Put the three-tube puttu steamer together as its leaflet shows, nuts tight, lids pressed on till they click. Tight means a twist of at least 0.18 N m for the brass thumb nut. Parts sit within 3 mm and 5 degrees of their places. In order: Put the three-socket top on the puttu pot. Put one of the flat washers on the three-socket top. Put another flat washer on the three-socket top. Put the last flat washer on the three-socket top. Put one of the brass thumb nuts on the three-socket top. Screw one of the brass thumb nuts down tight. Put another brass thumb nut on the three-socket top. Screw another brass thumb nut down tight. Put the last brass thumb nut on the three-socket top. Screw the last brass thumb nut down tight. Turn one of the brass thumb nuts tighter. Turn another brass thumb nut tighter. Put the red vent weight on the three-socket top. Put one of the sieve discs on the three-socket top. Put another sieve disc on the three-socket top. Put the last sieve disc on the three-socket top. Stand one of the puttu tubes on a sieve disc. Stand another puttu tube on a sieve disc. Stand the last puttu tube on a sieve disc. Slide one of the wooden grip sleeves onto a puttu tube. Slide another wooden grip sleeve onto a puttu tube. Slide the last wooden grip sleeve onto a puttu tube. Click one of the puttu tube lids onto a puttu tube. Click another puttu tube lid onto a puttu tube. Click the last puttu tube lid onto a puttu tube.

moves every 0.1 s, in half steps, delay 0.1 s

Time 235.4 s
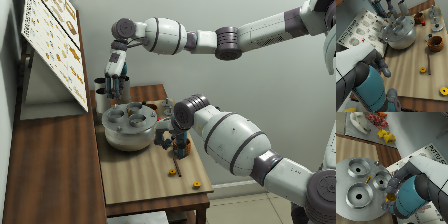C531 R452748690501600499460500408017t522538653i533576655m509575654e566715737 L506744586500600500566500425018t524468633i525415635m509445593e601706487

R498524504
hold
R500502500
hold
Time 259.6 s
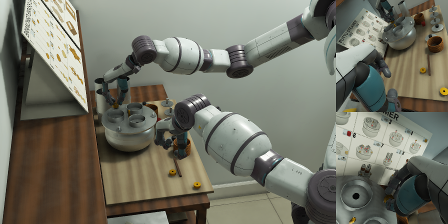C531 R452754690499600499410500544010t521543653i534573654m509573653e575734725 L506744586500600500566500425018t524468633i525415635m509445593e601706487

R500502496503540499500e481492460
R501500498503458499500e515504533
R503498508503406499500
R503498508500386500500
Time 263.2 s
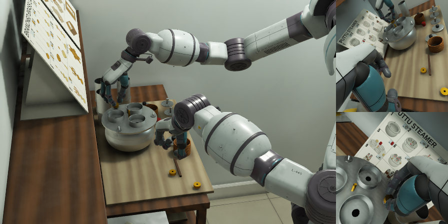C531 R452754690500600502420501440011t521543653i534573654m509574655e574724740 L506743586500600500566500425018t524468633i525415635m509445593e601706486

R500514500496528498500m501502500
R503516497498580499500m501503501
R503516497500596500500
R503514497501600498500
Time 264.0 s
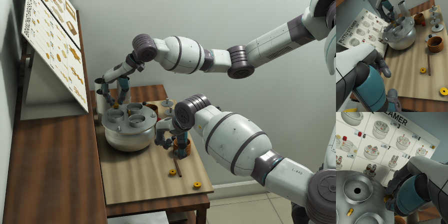C531 R452754690499600499404500528010t521543653i534573654m509574653e577735727 L506743586500600500566500425018t524468633i525415635m509445593e601706487

R499504493503598497500
R500500496505512498500m500502503
R502500501503426499500m500501502e527502572
R505500509500382500500
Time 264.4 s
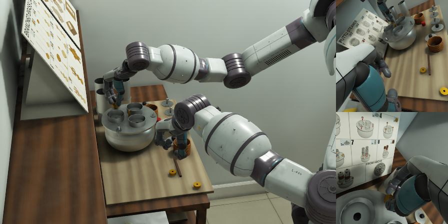C531 R452754689500600500421500561010t521543653i534573654m509573655e574735721 L506744586500600500566500425018t524468633i525415635m509445593e601706486

R504500511497378501500
R499500506496386500500
R497500503496396500500
R495502502496400500500
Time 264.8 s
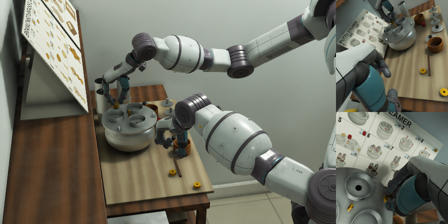C531 R453754690501600502401501485010t521543653i534573654m509574656e578730738 L506743587499600500566500425018t524468633i525415635m509445593e601706486

R498506504496404500500m500501500
R498510505494410499500m500502500
R498512504494464499500
R500514500496534498500
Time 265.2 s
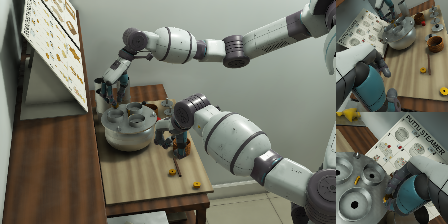C531 R452754691500600501429501429010t521543653i534573654m509572654e574723740 L506743586500600500566500425018t524468633i525415635m509445593e601706486

R503516497500582500500
R503514497500596500500m501504502
R502514496501600498500
R500516496501604498500
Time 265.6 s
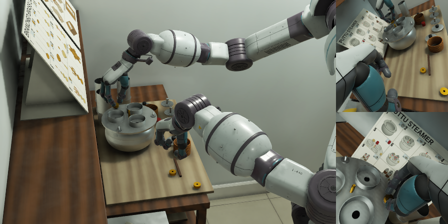C531 R452754690499600500403499475010t521543653i534573654m509573654e579731738 L506743586500600500566500425018t524468633i525415635m509445593e601706486

R501516494501610498500
R501512494501618498500
R498508495503624497500m500504503
R498504495503596497500
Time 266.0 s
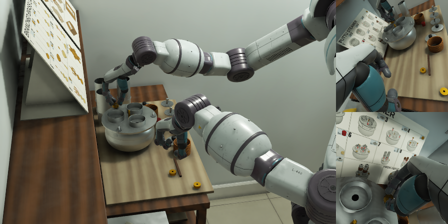C531 R452755690499600498413500550010t521543653i534573654m509573653e574735720 L506744586500600500566500425018t524468633i525415635m509445593e601706487

R500500496504516500500m500504504e490494484
R502500501503442499500
R503500508500402500500e538510581
R502500510497386501500
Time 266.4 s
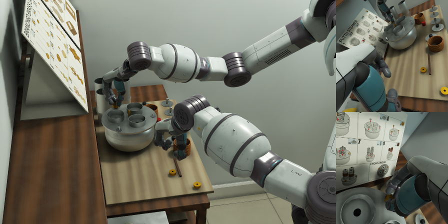C531 R452754689501600501414500551010t521543653i534573654m509573655e576735724 L506744586500600500566500425018t524468633i525415635m509445593e601706486

R499500506497384501500
R498500504497390501500m500503501
R497502503496396500500
R498506505494400499500m500501500
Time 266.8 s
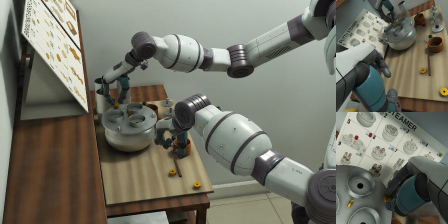C531 R452754690500600502403501476011t521543653i534573654m509575656e578730738 L506743586500600500566500425018t524468633i525415635m509445593e601706486

R498508505494402499500
R498508504496420500500m500502500
R497508501496456500500
hold
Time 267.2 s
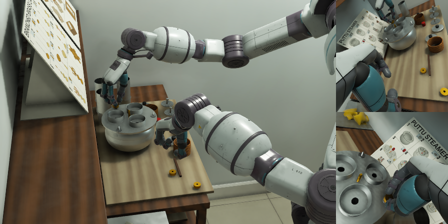C531 R452754691499600501434500425010t521543653i534573654m509573654e573723739 L506743586500600500566500425018t524468633i525415635m509445593e601706487

hold
hold
R501508498501536498500
R502512496501574498500m501504502
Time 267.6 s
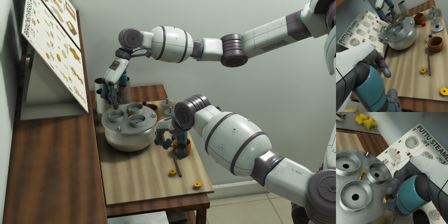C531 R452755691500600500434500425010t521543653i534573654m509572654e574724739 L506743586500600500566500425018t524468633i525415635m509445593e601706486

R503514497501594498500m501504502
R503514497500598500500m501504503
R502514496503600499500
R500516496503606499500
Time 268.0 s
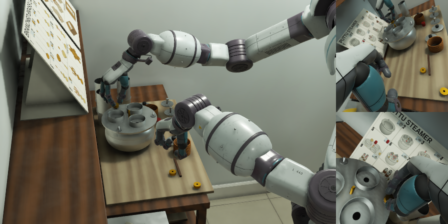C531 R452754690500600499402499478011t521543653i534573654m510574654e579732737 L506743586500600500566500425018t524468633i525415635m509445593e601706486

R500516496503616499500
R500512496501624498500m500503503
R498508495502626496500
R498504495503568497500m499503503
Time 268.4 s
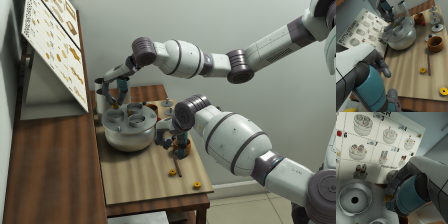C531 R452754690499600498417500555010t521543653i534573654m510574654e574735718 L506744586500600500566500425018t524468633i525415635m509445593e601706487

R501500498504472500500
R504500506503402499500e536504594
R504500511500378500500
R500498509497382501500
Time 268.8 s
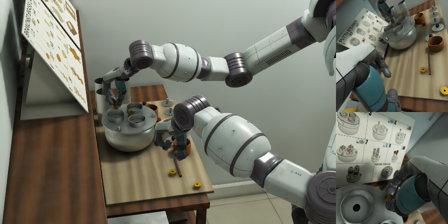C531 R452754689501600501407500536010t521543653i534573654m508574656e577735728 L506744586500600500566500425018t524468633i525415635m509445593e601706486

R498500504496390500500m501502500
R497500503496398500500
R497504503496402500500
R498508505494404499500m500499499
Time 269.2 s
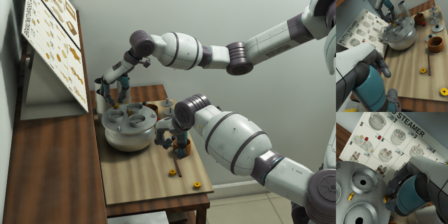C531 R452754690500600502408501462011t521543653i534573654m509575656e577728739 L506743586500600500566500425018t524468633i525415635m509445593e601706486

R498508505494426499500m500499499
R499512502496492500500
R501514498498556499500
R505514498501590498500
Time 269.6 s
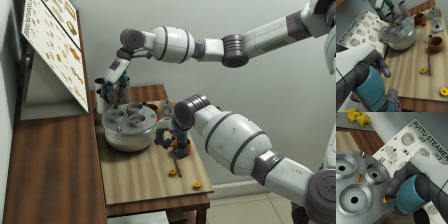C531 R452755691500600500422500437010t521543653i534573654m509573653e576726740 L506743586500600500566500425018t524468633i525415635m509445593e601706487

R505512498501598498500
R504514495500602500500m500500502
R500514496501608498500m500500502
R501514494501614498500
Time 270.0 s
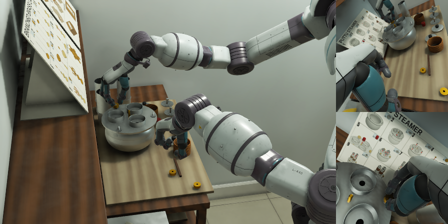C531 R452755690499600499400499499010t521543653i534573654m509573653e579734733 L506743586500600500566500425018t524468633i525415635m509445593e601706487

R499510493503620497500
R499506493503622497500m500503503
R498500495503558499500m500504503
R499498497503464499500e511500538
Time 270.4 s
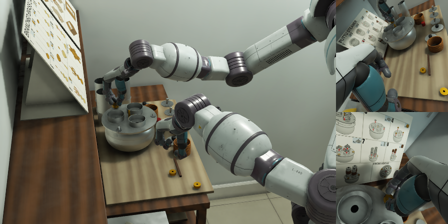C531 R452754690500600498430501571010t521543653i534573654m509572654e572735714 L506744586500600500566500425018t524468633i525415635m509445593e601706487

R503498508502398501500
R504498511499378502500m501504502
R503498508497382503500m501504502
R498498504497392501500
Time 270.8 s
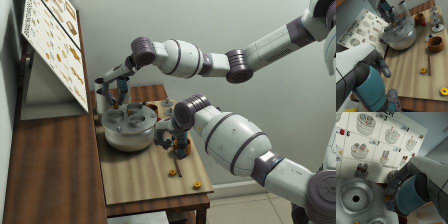C531 R453754690501600501401501513010t521543653i534573654m509574655e578734733 L506743587499600500566500425018t524468633i525415635m509445593e601706486

R497500503496398500500
R497504503496402500500
R498508505494404499500m500500499
R498510504496432500500
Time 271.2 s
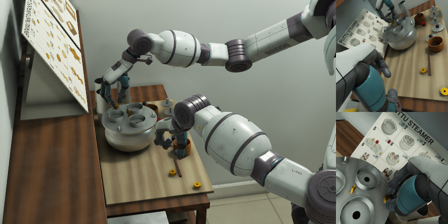C531 R452754690500600502416501446010t521543653i534573654m509574655e575726740 L506743586500600500566500425018t524468633i525415635m509445593e601706486

R499512502496500500500m500501500
R501514498498562499500
R503514497499592497500
R503512497501598498500
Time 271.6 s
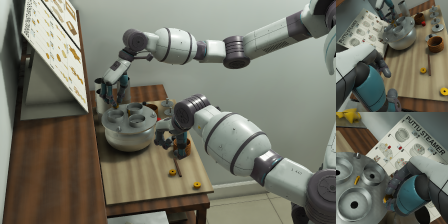C531 R452755691499600500412500452010t521543653i534573654m509572653e578729740 L506744586500600500566500425018t524468633i525415635m509445593e601706486

R502514496501600498500m500502502
R500514496501606498500
R501514494501614498500
R498510495503622499500m500503503
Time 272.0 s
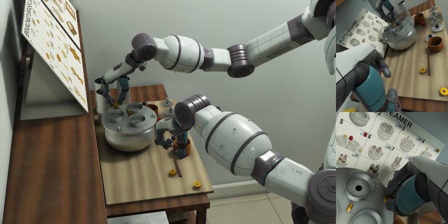C531 R452755690500600499402500520010t521543653i534573654m509572653e578735728 L506743586500600500566500425018t524468633i525415635m509445593e601706487

R498506495503620497500e452490388
R500500496503550497500m500504504
R501498498503456499500
R502500505502394501500
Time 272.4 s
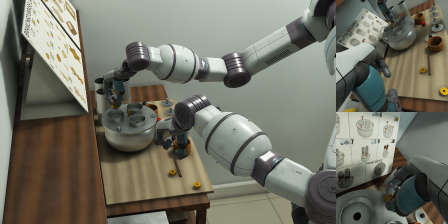C531 R452754689501600499425501567010t521543653i534573654m509573655e574735719 L506744586500600500566500425018t524468633i525415635m509445593e601706487

R504498511499378502500e536490609
R500498509497382501500m501505502
R498500505496392500500m501504501
R497502501494398499500
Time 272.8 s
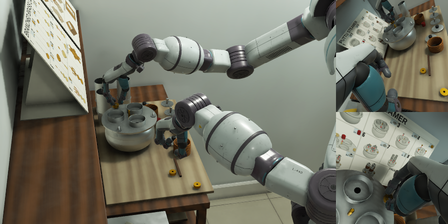C531 R453754690501600502400501492011t521543653i534573654m509575656e578731737 L506743587499600500566500425018t524468633i525415635m509445593e601706486

R498504504494402499500m500500499
R498508505495404502500
R497508503495422502500
R497506501496456500500
